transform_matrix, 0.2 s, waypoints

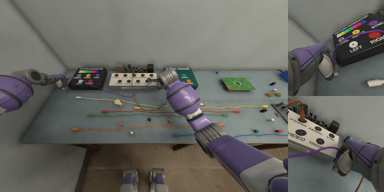R 570 -99 828, 1 5 -100, 99 -17 0, 1, tips 17 36 106, 19 58 107, 7 45 62, -10 43 55. L 570 513 827, 1 -5 -100, -99 -17 0, 1, tips 17 -34 107, 19 -56 108, 6 -44 63, -10 -42 56. Base. Head 0 55. Camera 150 0 1325, 57 0 -82, 0 -100 0
right matrix: 0.169 0.986 0.008 0.570 0.984 -0.169 0.050 -0.099 0.051 -0.001 -0.999 0.828; gripper: 0.001; thumb: 0.017 0.036 0.106; index: 0.019 0.058 0.107; middle: 0.007 0.045 0.062; ring: -0.010 0.043 0.055
left matrix: 0.170 -0.985 0.006 0.570 -0.984 -0.170 -0.051 0.513 0.051 0.003 -0.999 0.827; gripper: 0.001; thumb: 0.017 -0.034 0.107; index: 0.019 -0.056 0.108; middle: 0.006 -0.044 0.063; ring: -0.010 -0.042 0.056
base: 0.000 0.000 0.000
head: 0.001 0.960

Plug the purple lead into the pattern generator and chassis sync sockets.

right matrix: 0.169 0.986 0.008 0.570 0.986 -0.169 0.015 -0.094 0.017 0.005 -1.000 0.827; gripper: 0.000; thumb: 0.018 0.040 0.104; index: 0.020 0.053 0.104; middle: 0.007 0.045 0.063; ring: -0.010 0.043 0.056
left matrix: 0.169 -0.986 0.003 0.571 -0.985 -0.169 -0.021 0.507 0.021 0.001 -1.000 0.826; gripper: 0.000; thumb: 0.018 -0.045 0.101; index: 0.020 -0.047 0.102
